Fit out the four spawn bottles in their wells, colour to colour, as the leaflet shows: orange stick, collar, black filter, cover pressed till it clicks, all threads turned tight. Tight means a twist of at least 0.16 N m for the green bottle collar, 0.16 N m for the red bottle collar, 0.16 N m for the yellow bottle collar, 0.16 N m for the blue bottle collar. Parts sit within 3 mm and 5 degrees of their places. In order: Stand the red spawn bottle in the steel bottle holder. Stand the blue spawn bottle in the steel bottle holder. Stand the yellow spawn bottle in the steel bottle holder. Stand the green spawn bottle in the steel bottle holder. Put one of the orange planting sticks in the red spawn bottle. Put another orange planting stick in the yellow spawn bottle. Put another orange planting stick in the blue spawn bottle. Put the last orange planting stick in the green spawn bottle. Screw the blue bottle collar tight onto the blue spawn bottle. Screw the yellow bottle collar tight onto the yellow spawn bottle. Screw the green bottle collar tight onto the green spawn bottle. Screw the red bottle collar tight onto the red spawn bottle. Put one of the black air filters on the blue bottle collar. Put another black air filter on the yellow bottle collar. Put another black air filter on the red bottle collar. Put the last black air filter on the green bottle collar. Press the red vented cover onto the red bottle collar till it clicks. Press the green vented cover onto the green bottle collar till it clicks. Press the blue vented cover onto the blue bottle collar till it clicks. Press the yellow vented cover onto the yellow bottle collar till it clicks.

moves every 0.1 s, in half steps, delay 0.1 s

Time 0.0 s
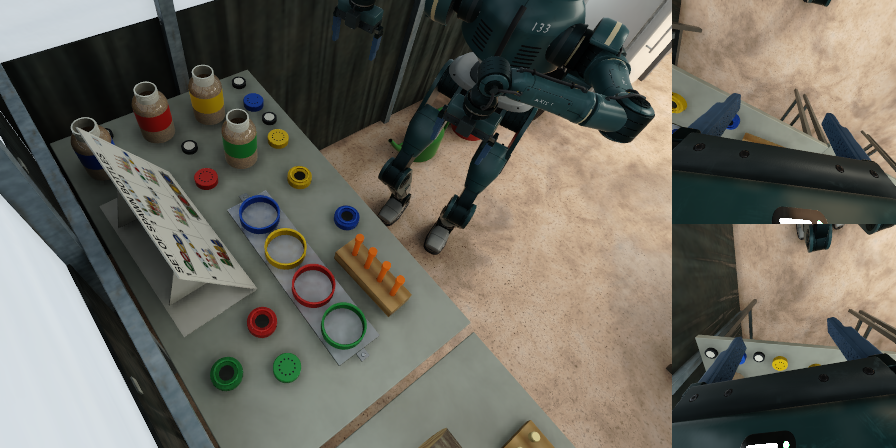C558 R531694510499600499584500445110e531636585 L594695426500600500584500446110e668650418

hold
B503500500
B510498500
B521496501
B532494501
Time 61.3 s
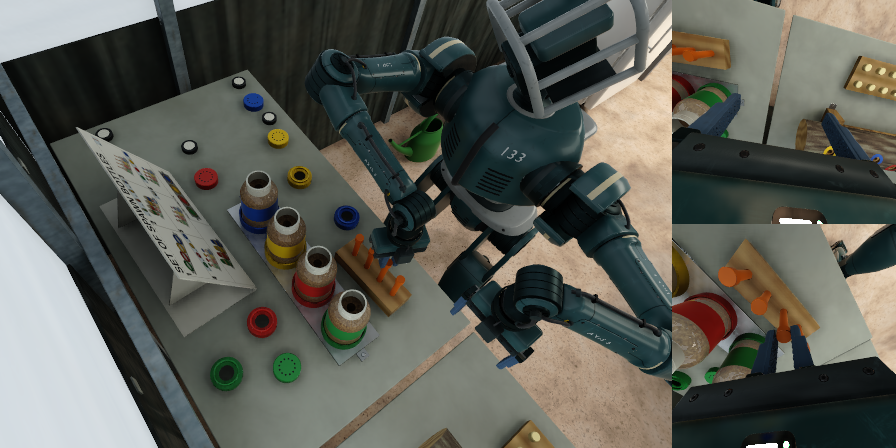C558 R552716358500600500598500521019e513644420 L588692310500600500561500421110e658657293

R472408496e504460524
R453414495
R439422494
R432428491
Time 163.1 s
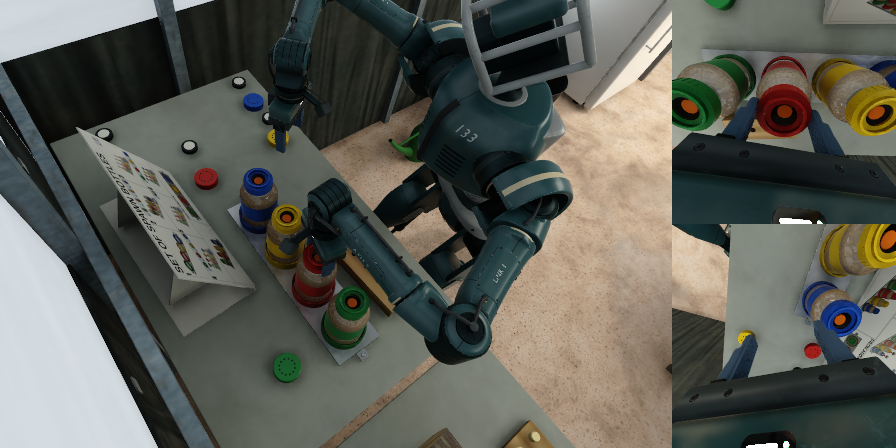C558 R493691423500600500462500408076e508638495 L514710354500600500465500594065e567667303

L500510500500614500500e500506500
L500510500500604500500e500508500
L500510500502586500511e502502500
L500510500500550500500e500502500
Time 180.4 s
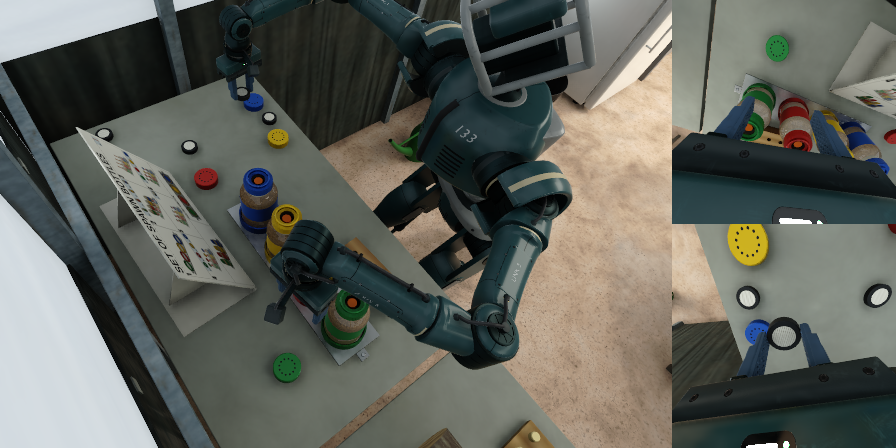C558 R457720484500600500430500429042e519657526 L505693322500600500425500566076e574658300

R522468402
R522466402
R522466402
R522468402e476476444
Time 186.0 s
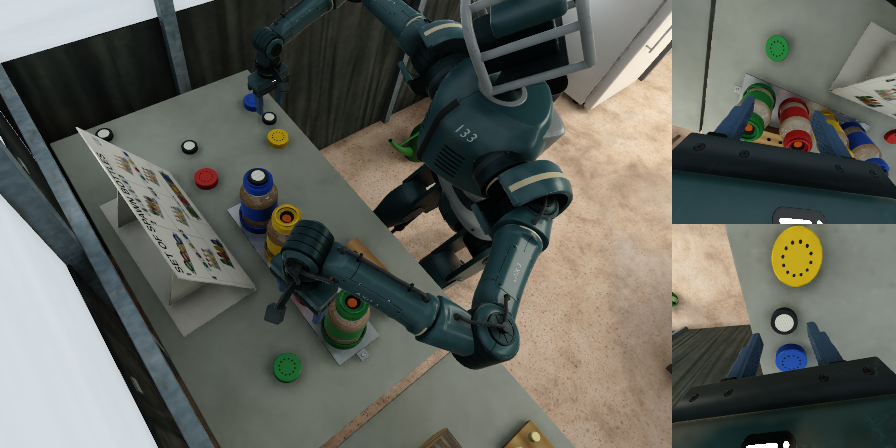C558 R475736491500600500430500429060e530663538 L505693322500600500425500566076e574658300

hold
R500504500
R498524500
R498544500
R500550500
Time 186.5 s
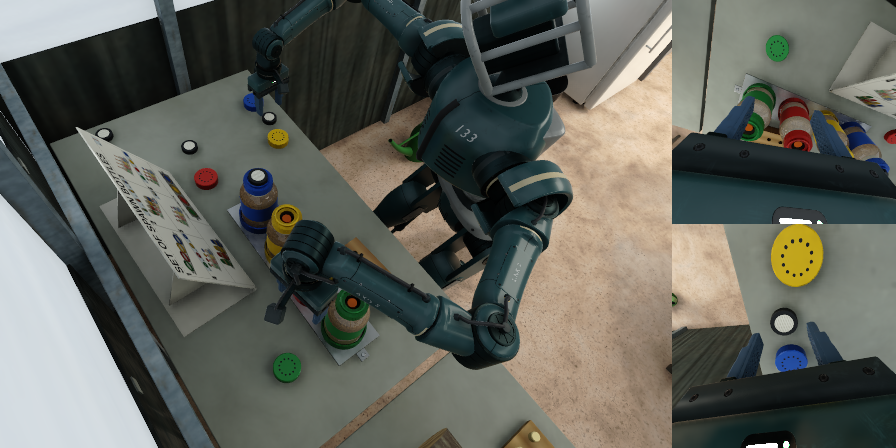C558 R475740491500600500430500429060e529664537 L506693322500600500425500566076e574658300

R500544500
R500526500
hold
hold
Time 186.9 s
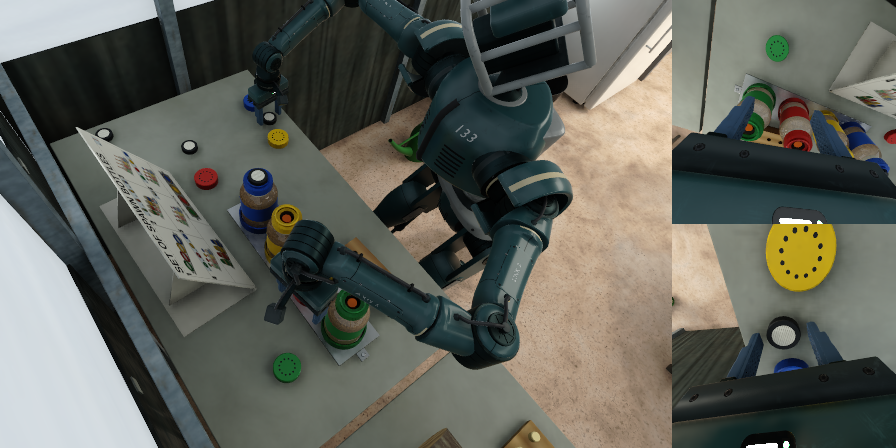C558 R475747491500600500429500429060e528666536 L505693322500600500425500566076e574658300

R500500500500500500479
R500500500
hold
hold
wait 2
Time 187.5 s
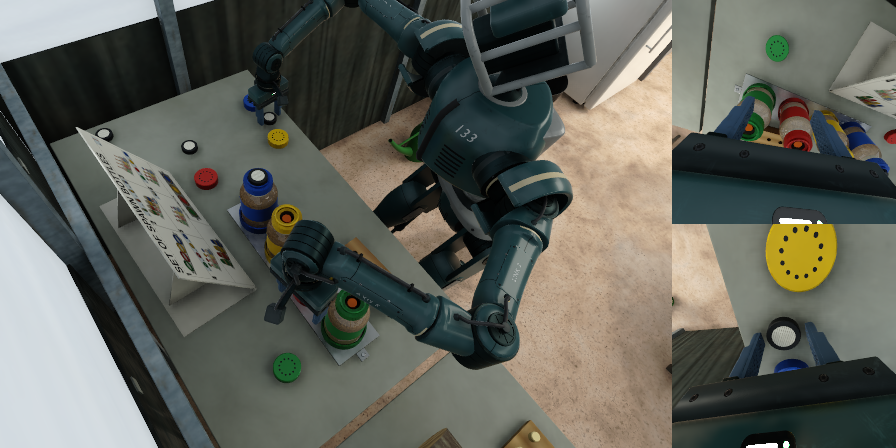C558 R475747491500600500429500429051e528666536 L505693322500600500425500566076e574658300

hold
hold
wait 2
R500476498
R500452492e507480504
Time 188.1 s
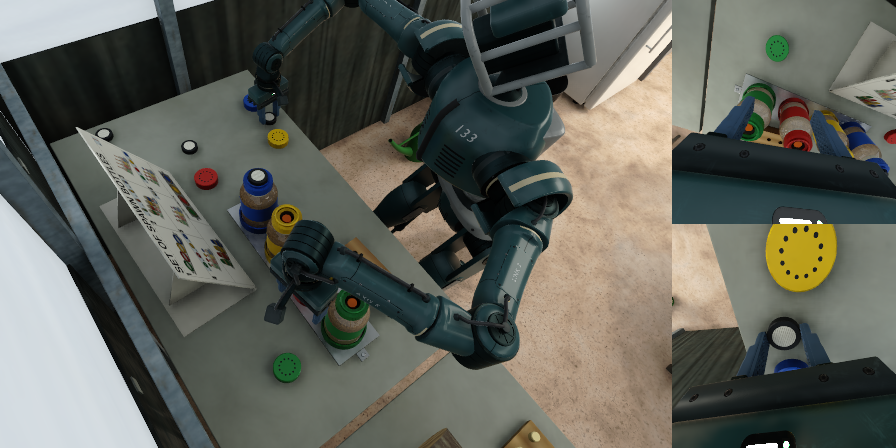C558 R475747491500600501430500429042e528666536 L505693322500600500425500566076e574658300

R505436470
R510432446
R513434427
R513438417
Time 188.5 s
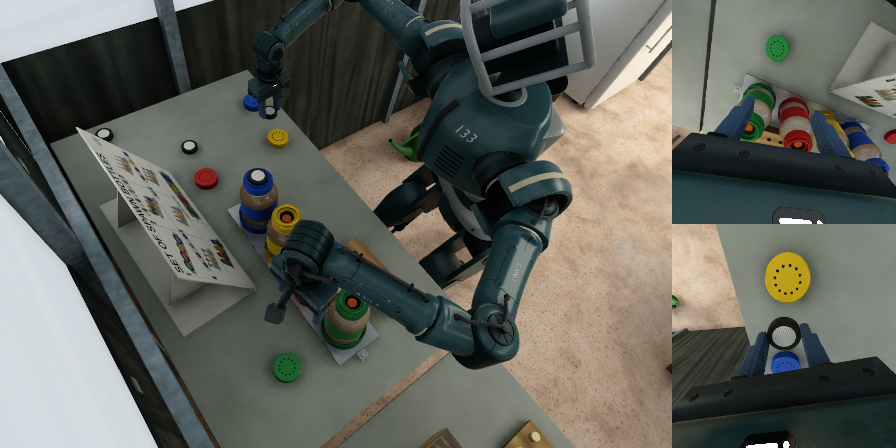C558 R477731480500600500430500429042e526660534 L505693322500600500425500566076e574658300

R514442410
R516448410e462470452
R515450408e462464445
R515452406e463466441
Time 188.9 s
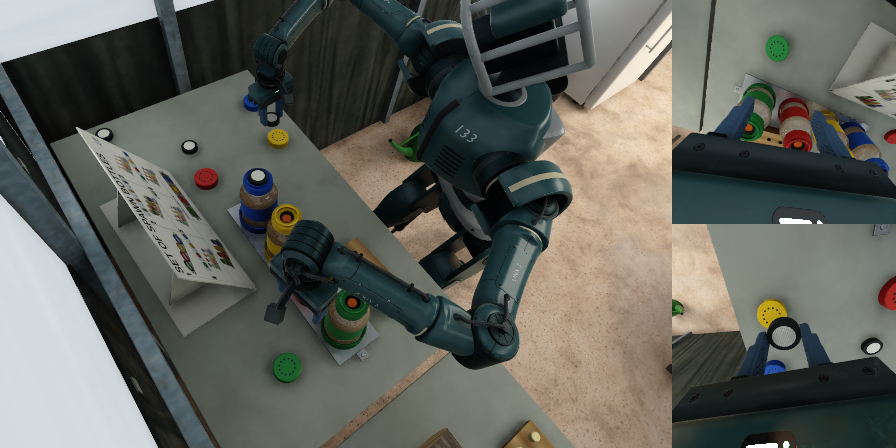C558 R480719460500600501429500429042e517653523 L505693322500600500425500566076e574658300

R517454406e467468438
R517456406
R515456406
R514458404
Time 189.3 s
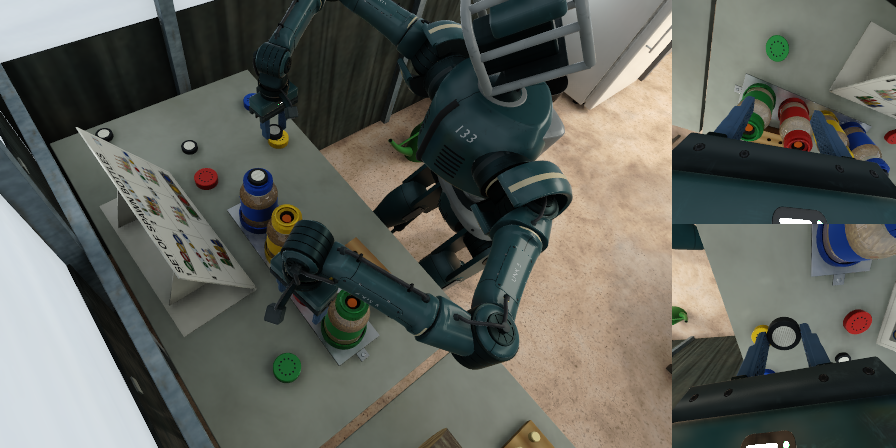C558 R483710442500600501430500429042e512648512 L505693322500600500425500566076e574659300

R516460404
R516462404e484472415
R516466402e489472412
R517470399e493480409
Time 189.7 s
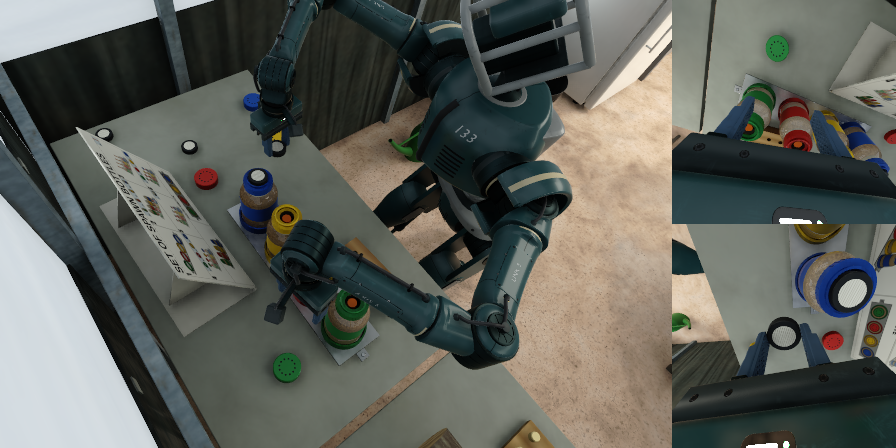C558 R486701418500600500429500429042e506641489 L505693322500600500425500566076e574658300

R517474397e496488406
R517480399e502492405
R517486397e507496402
R517490399e513500400
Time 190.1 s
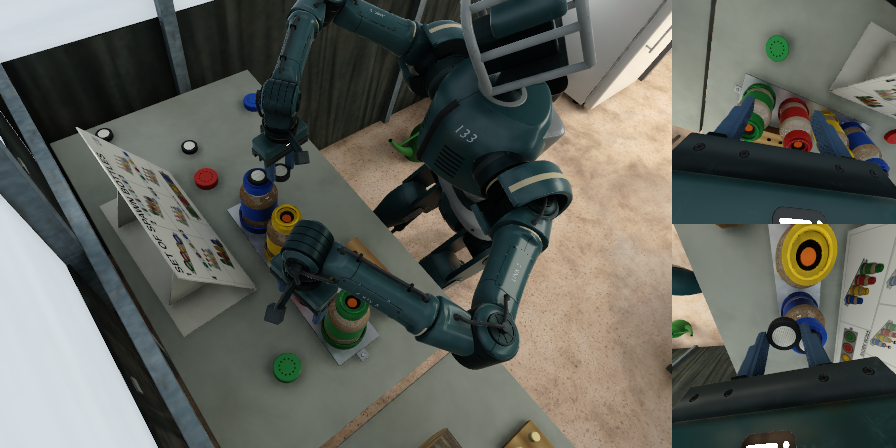C558 R490696398500600501429501429042e506639473 L505693322500600500425500566076e574658300

R515496414
R511502436
R506504464
hold
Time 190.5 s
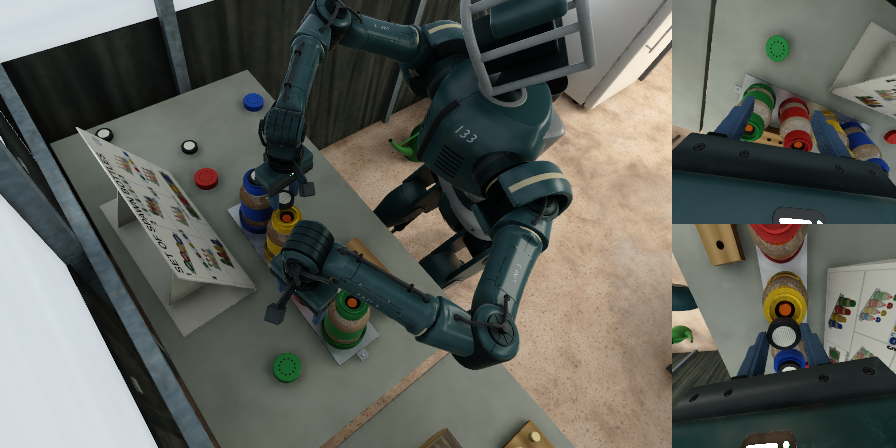C558 R493696381500600500430500429042e509641453 L505693322500600500425500566076e574658300

hold
hold
hold
hold
R506508492
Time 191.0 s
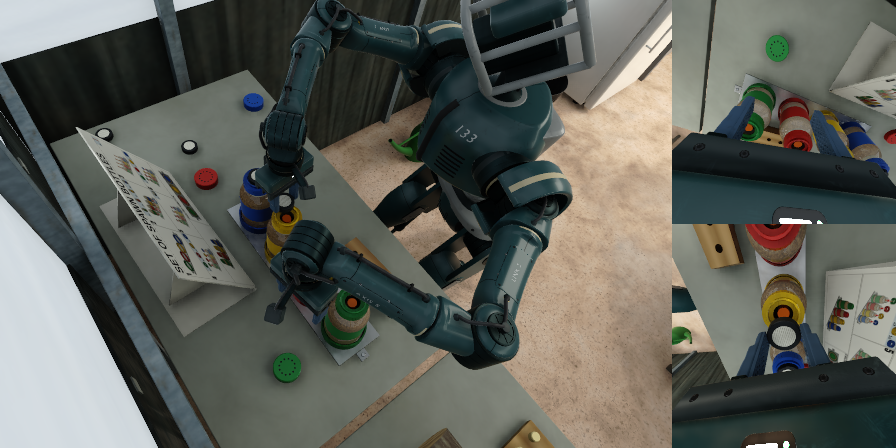C558 R493696381500600500430500429042e509641454 L505693322500600500425500566076e574658300

R511516485
R509526486
R503534493
R502534500
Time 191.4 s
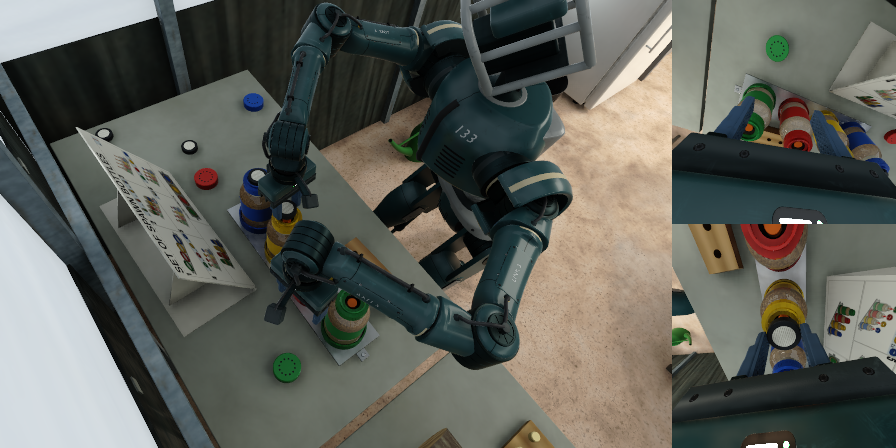C558 R494701378500600500430500429042e509644451 L506693322500600500425500566076e574658300

R502526501
R500514500
hold
hold
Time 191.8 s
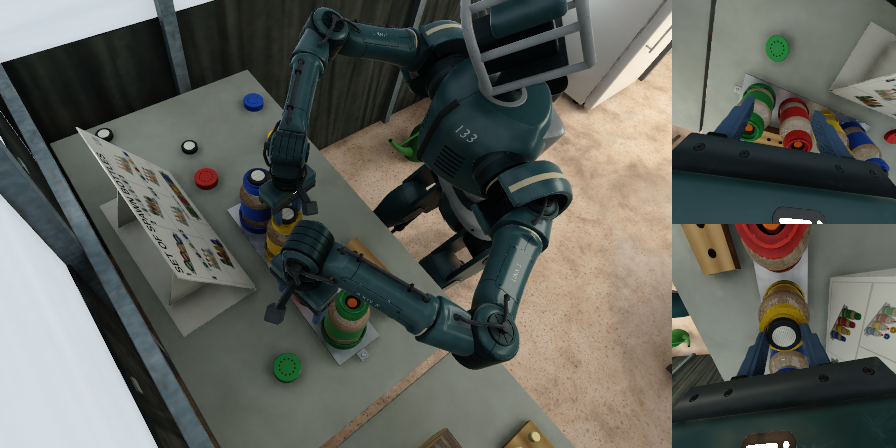C558 R494705378500600500429500429042e508645451 L506693322500600500425500566076e574658300

R500500500500500500512
hold
hold
hold
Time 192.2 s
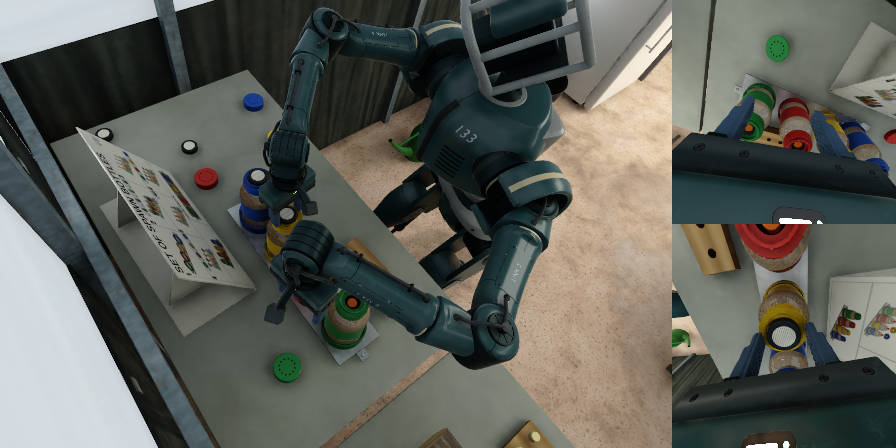C558 R494705378500600500429500429054e508645451 L505693322500600500425500566076e574658300

R500498500
R500482500
R502464501
R516466506e506474507
R531476509
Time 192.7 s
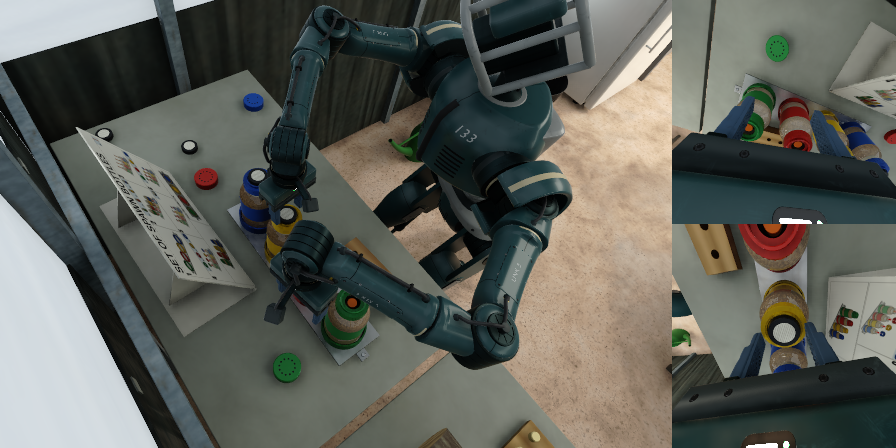C558 R495701378500600500430500429054e509644452 L505693322500600500425500566076e574658300

R542488513
R543496515
R527500510
hold
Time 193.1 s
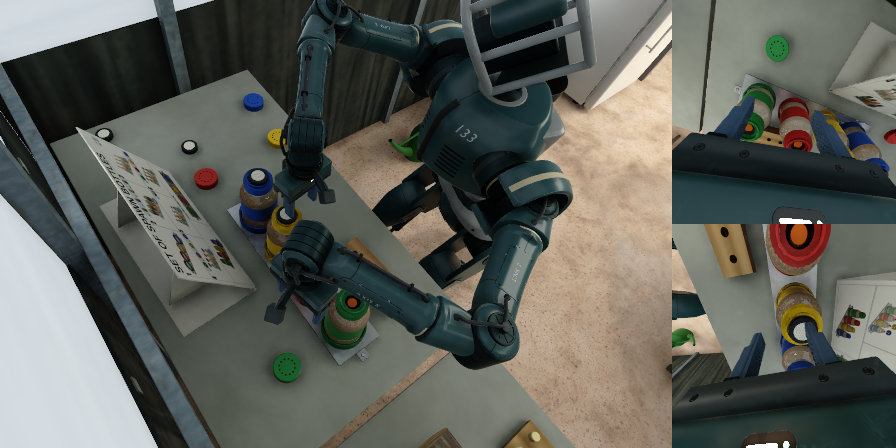C558 R503698381500600500429500429054e509639455 L505693322500600500425500566076e574658300

hold
hold
B500500501
B501497507
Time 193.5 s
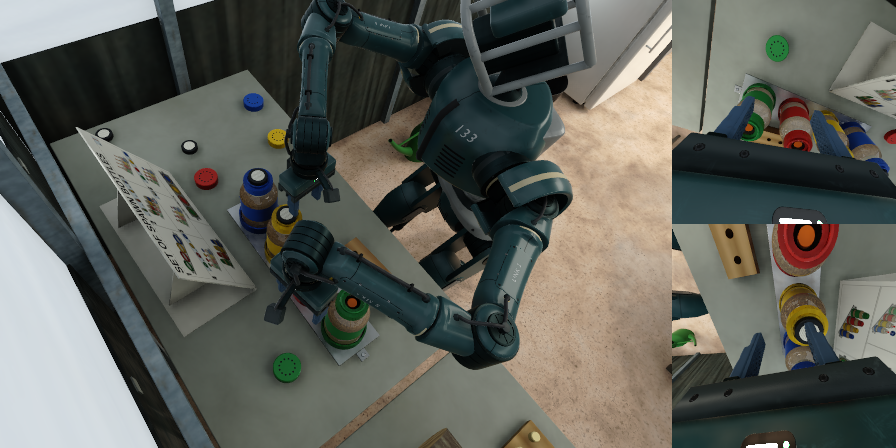C558 R504698381500600500429500429054e509639456 L505693322500600500425500566076e574658300

B503491520
B505485535
B506479548
B508475558
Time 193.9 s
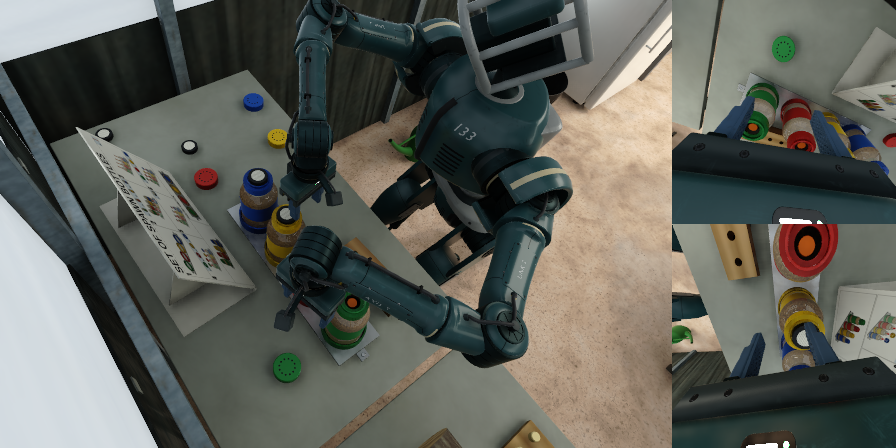C558 R504698378500600500434500425054e505639453 L510693319500600500421500562076e579658301

B509472566
B510470571
B511470572
B511470571
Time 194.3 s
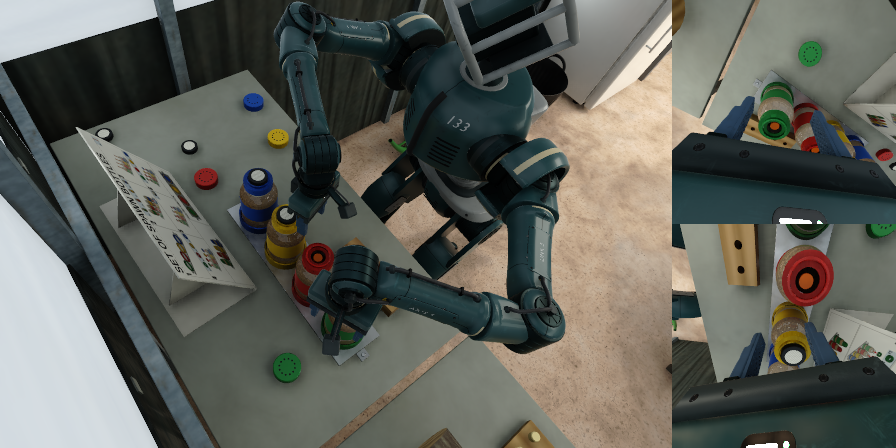C558 R509698368500600500452500412054e492639439 L527693311500600500410500543076e601658311

B509472566
B508476558
B507480549
B505485537
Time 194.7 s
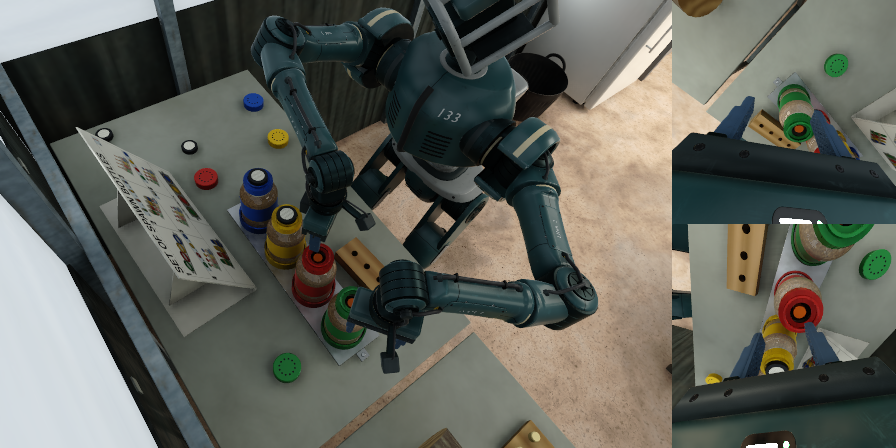C558 R513698361500600500468500405054e486639430 L541693308500600500404500527076e612658319

B503491522
hold
hold
hold
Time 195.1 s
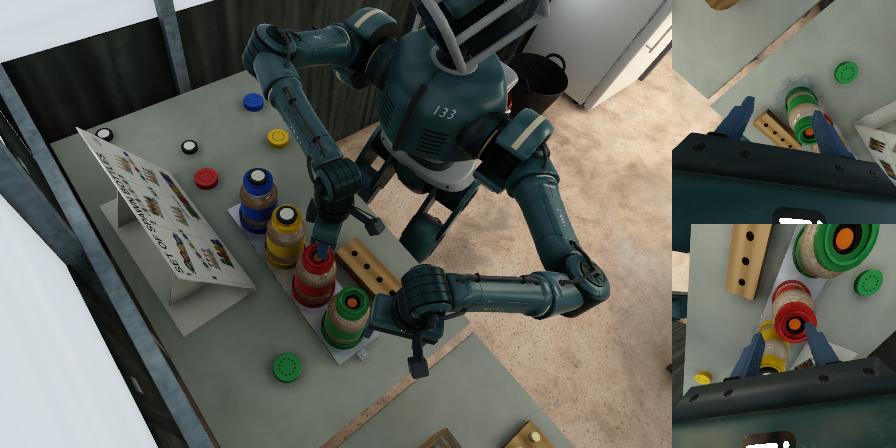C558 R516698358500600500475500403054e483639425 L547693307500600500402500519076e617658323

hold
R497500503
R479496517500500502500
R459492536501500504505
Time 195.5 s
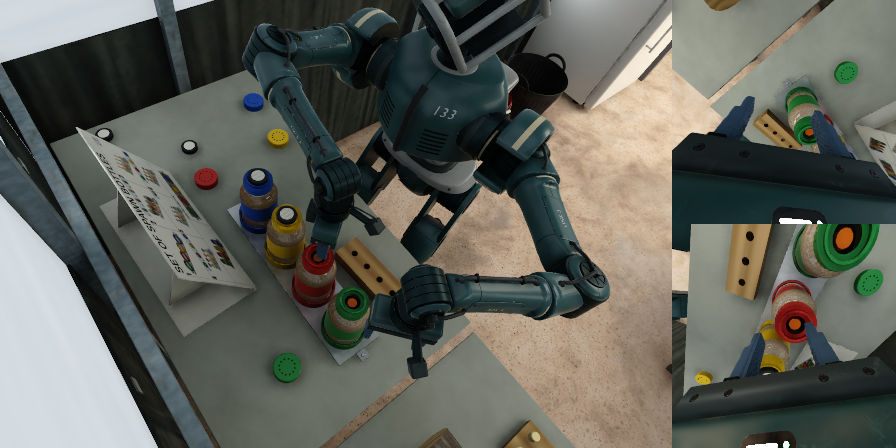C558 R515698359500600500475500403054e482639426 L547693307500600500402500520076e617658323

R439492554501500506500
R425494565501500506500
R420496568501500506500e452490573
R418498569502500508500e458490576
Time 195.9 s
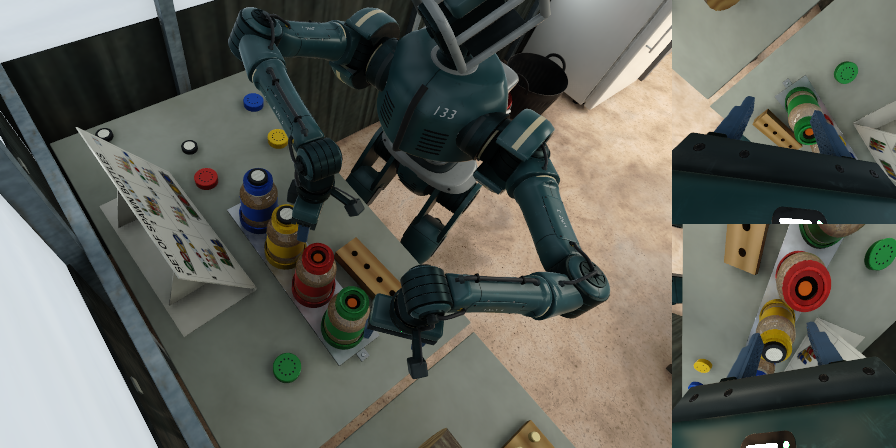C558 R503696369496600501475500403059e474638436 L547693307500600500402500520076e617658323

R417502567504500507500e462496575
R417504567504500507500
R415506565502500508500
R415508565502500508500
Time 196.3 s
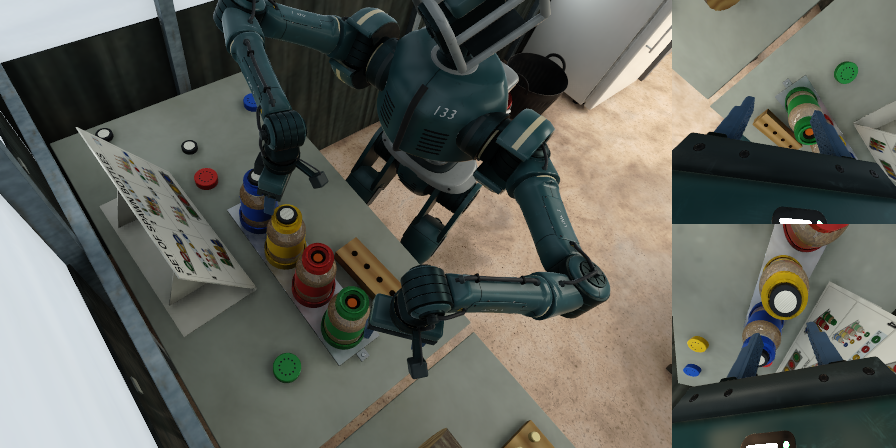C558 R483697386490600502475500403059e463638457 L547693307500600500402500520076e617658323

R414512564504500507500
R416514561504500509500e484512570
R416516561502500510500e488512569
R415516559502500508500e489518566
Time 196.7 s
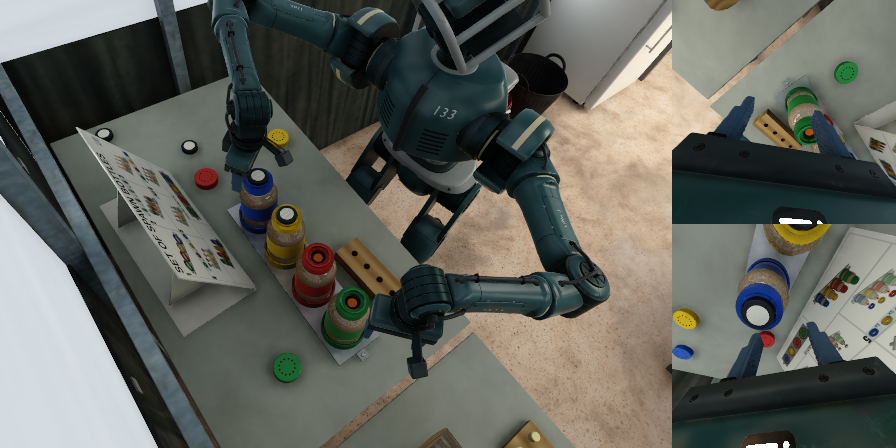C558 R464700400484599504475500403059e459641473 L547693307500600500402500519076e617658323

R413520560504500507500e490522562
R413522558502500508500e493524559
R413524558502500508500e496524554
R413526556502500508500e499522549
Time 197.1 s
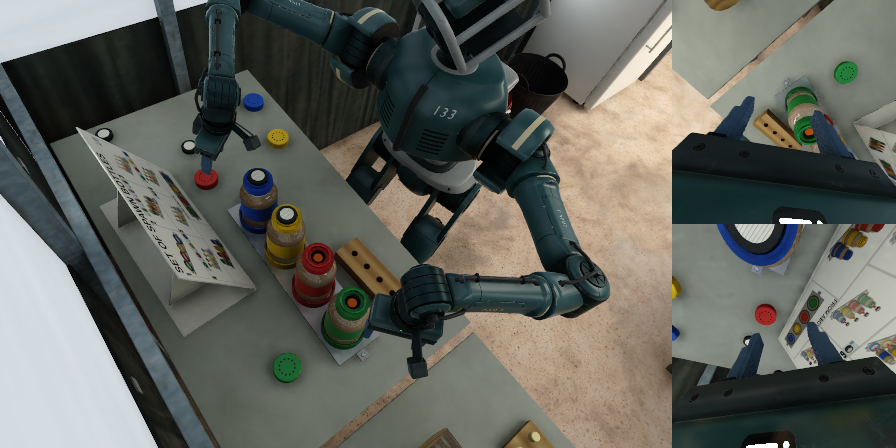C558 R445704413479598505475500403059e457646486 L547693307500600500402500520076e617658323

R412526554502500508500
R412526554502500508500
R414530553502500508500
R412530552502500508500
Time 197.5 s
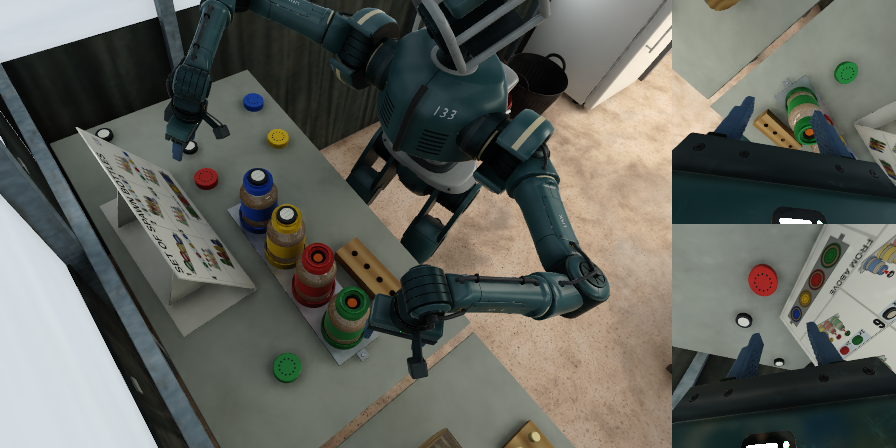C558 R429709424475597506475500403059e458650493 L547693307500600500402500519076e617658323

R411530550502500508500e500516516
R411530548502500508500e501512512
R413532547502500508500e499514506
R413534547502500508500e499514502
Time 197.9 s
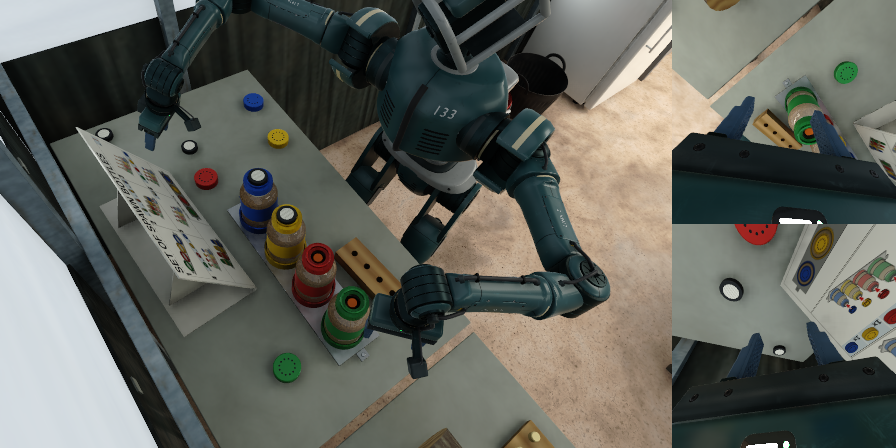C558 R409716435469595508475500403059e458654498 L547693307500600500402500520076e617658323

R410534546502500508500
R410536546502500508500
R412536544502500508500
R411538542502500508500
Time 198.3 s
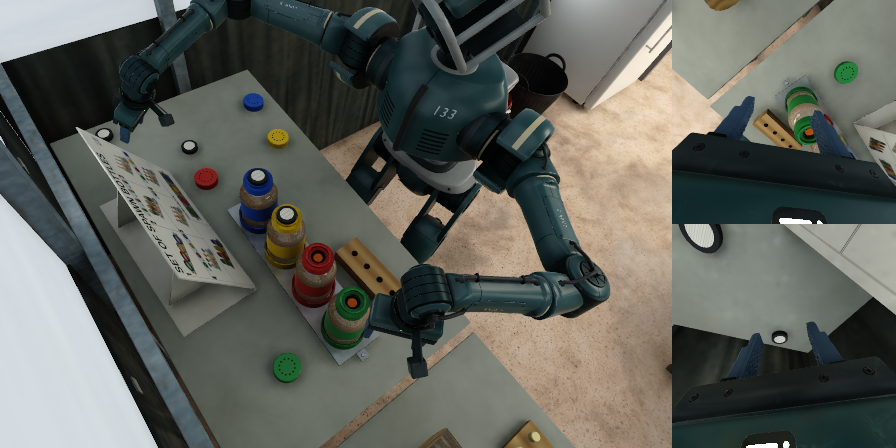C558 R390724446464593510475500403059e457658497 L547693307500600500402500520076e617658323

R410540538500500508500
R412540537499500506500
R427534530501500506500
R445528521
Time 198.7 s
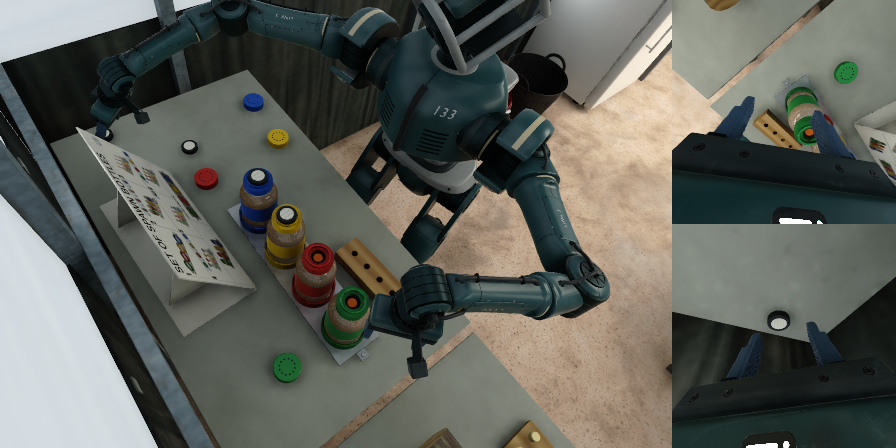C558 R370732456460591511475500403059e455665488 L547693307500600500402500520076e617658323

R469516509
R490506500499500502500
hold
hold
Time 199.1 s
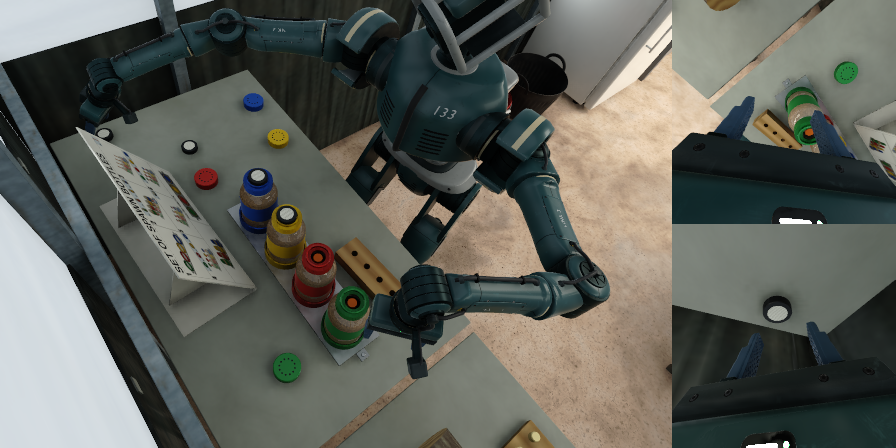C558 R363736459458590511475500403059e454670480 L547693307500600500402500520076e617658323

R501520504
R500540510
R500548510
R501542504
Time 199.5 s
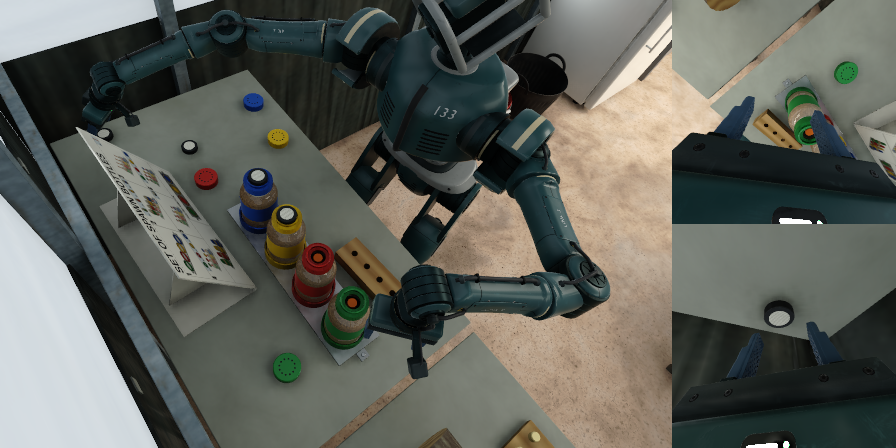C558 R363740460458590511475500403059e454673480 L547693307500600500402500519076e617658323

R502526500
hold
R500502500
R500500500500500500480
